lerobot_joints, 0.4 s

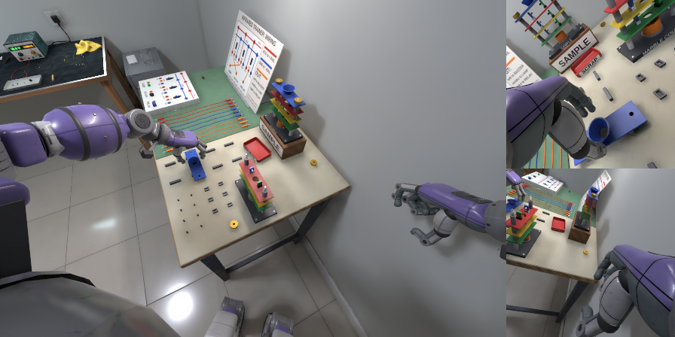R joints 26 93 -39 133 67 -32 28, 327 -247 202, -7 16 -98, 91 42 0, 30, tips 16 16 107, 16 78 108, 6 44 74, -10 40 66. L joints 59 65 -77 77 112 -33 -61, 458 351 52, 5 4 -100, -65 76 0, 52, tips 15 -13 124, 24 -80 125, 6 -80 125, -10 -40 66. Torso joints 522. Base. Camera 94 20 605, 56 16 -82, 27 -96 0
{"right_j1.pos": 26.1, "right_j2.pos": 92.9, "right_j3.pos": -39.5, "right_j4.pos": 133.4, "right_j5.pos": 66.6, "right_j6.pos": -32.3, "right_j7.pos": 28.3, "right_grip.pos": 31, "right_thumb_x.pos": 15.8, "right_thumb_y.pos": 16.0, "right_thumb_z.pos": 107.3, "right_index_x.pos": 15.9, "right_index_y.pos": 78.0, "right_index_z.pos": 107.7, "right_middle_x.pos": 6.1, "right_middle_y.pos": 43.6, "right_middle_z.pos": 74.2, "right_ring_x.pos": -10.1, "right_ring_y.pos": 40.5, "right_ring_z.pos": 66.1, "left_j1.pos": 59.4, "left_j2.pos": 64.7, "left_j3.pos": -77.3, "left_j4.pos": 77.4, "left_j5.pos": 112.0, "left_j6.pos": -33.0, "left_j7.pos": -61.0, "left_grip.pos": 55, "left_thumb_x.pos": 15.0, "left_thumb_y.pos": -13.1, "left_thumb_z.pos": 124.4, "left_index_x.pos": 23.7, "left_index_y.pos": -80.4, "left_index_z.pos": 125.4, "left_middle_x.pos": 6.1, "left_middle_y.pos": -80.4, "left_middle_z.pos": 125.3, "left_ring_x.pos": -10.1, "left_ring_y.pos": -40.2, "left_ring_z.pos": 66.1, "t1.pos": 522.3, "forward.pos": 0.0, "left.pos": 0.0, "turn_left.pos": 0.0}

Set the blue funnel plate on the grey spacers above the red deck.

{"right_j1.pos": 26.1, "right_j2.pos": 92.9, "right_j3.pos": -39.5, "right_j4.pos": 133.4, "right_j5.pos": 66.6, "right_j6.pos": -32.3, "right_j7.pos": 28.2, "right_grip.pos": 31, "right_thumb_x.pos": 15.2, "right_thumb_y.pos": 15.8, "right_thumb_z.pos": 106.9, "right_index_x.pos": 15.7, "right_index_y.pos": 78.1, "right_index_z.pos": 107.7, "right_middle_x.pos": 6.1, "right_middle_y.pos": 43.7, "right_middle_z.pos": 74.2, "right_ring_x.pos": -10.1, "right_ring_y.pos": 40.5, "right_ring_z.pos": 66.2, "left_j1.pos": 56.5, "left_j2.pos": 62.0, "left_j3.pos": -76.0, "left_j4.pos": 73.3, "left_j5.pos": 113.6, "left_j6.pos": -31.8, "left_j7.pos": -65.1, "left_grip.pos": 55, "left_thumb_x.pos": 15.0, "left_thumb_y.pos": -12.1, "left_thumb_z.pos": 124.7, "left_index_x.pos": 23.7, "left_index_y.pos": -80.1, "left_index_z.pos": 125.6, "left_middle_x.pos": 6.1, "left_middle_y.pos": -80.1, "left_middle_z.pos": 125.4, "left_ring_x.pos": -10.4, "left_ring_y.pos": -40.2, "left_ring_z.pos": 66.3, "t1.pos": 522.4, "forward.pos": -0.1, "left.pos": 0.0, "turn_left.pos": 0.0}
